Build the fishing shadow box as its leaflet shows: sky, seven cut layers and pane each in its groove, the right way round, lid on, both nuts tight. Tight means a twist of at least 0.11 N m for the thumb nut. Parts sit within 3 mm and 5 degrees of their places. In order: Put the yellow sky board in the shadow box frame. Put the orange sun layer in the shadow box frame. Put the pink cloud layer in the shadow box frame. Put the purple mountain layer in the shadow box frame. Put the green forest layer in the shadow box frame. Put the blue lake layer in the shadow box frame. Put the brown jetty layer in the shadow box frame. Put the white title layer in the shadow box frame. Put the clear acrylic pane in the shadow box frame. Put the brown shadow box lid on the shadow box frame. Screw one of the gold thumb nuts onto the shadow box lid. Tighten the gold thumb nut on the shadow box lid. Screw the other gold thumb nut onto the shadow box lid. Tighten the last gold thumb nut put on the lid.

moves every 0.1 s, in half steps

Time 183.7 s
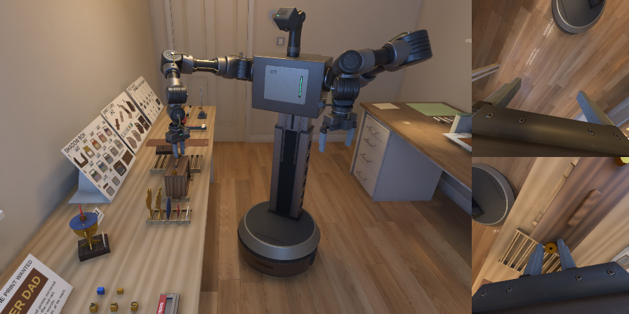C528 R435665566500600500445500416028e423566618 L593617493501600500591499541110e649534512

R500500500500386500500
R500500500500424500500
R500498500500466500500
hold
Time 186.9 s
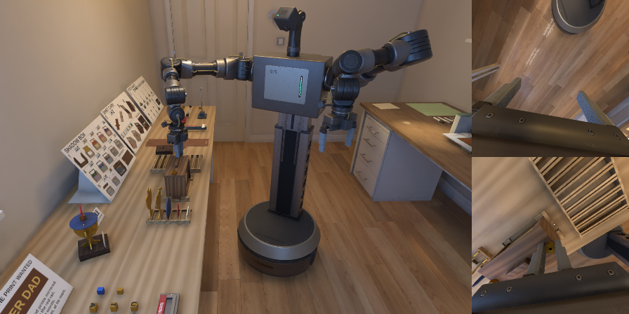C528 R434665566500600500546500589020e421573621 L593617493501600500591499541110e649534512

R501500498500624500500e501498498
R499500498500624500500e501498498
R499500498500624500500e501492498
R499500498500622500500
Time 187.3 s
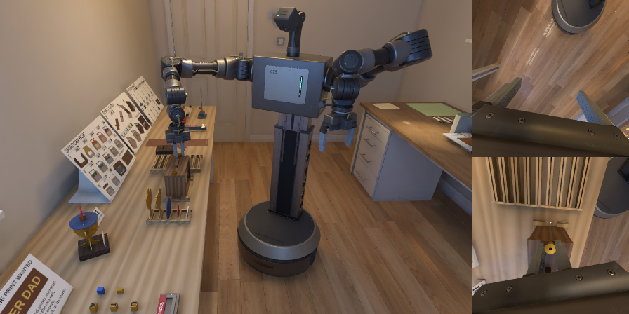C528 R435665566500600500597500524020e422572620 L593617493501600500591500541110e649534512

R499500498500622500500
R499500498500624500500e501498498
R499500498498622501500
R499500498498614501500e499498502
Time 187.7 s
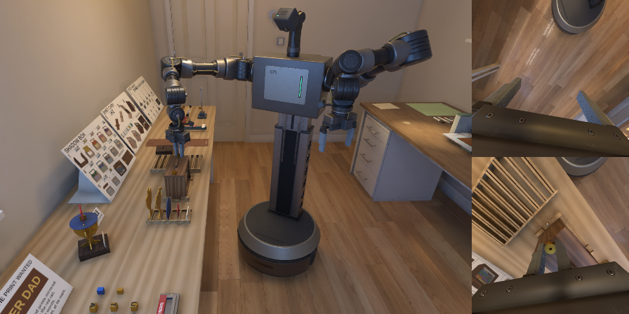C528 R435665566500600500583500444020e422573620 L593617493501600500591499541110e649534512

R499500498500576500500
hold
R500500500500506500500
hold
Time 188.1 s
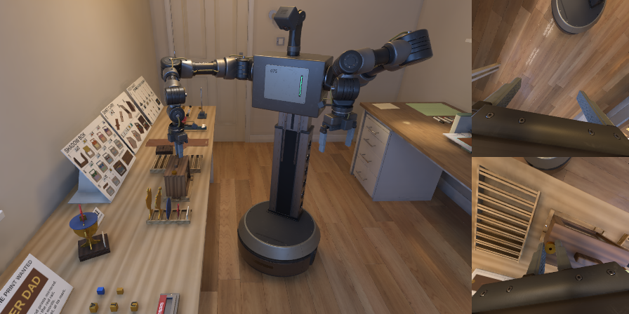C528 R434665566500600500560500420020e422573620 L593618493501600500591499541110e649533511

hold
R500500500500492500515
R500500500500478500508
R500500500500442500500
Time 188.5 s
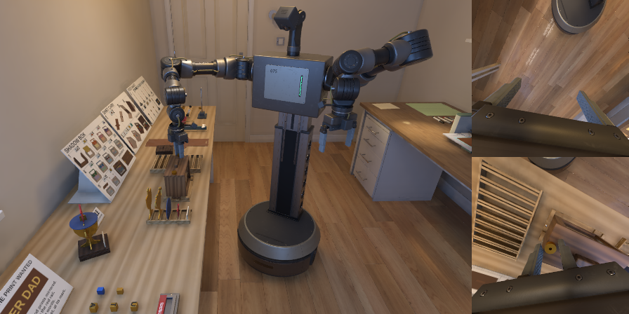C528 R434666566500600500568500426035e422573620 L593617493501600500591499541110e649533511

R500500500500406500500e503486497
R500500500500384500500
R500500500500378500500
R502498499500376500500e503482495
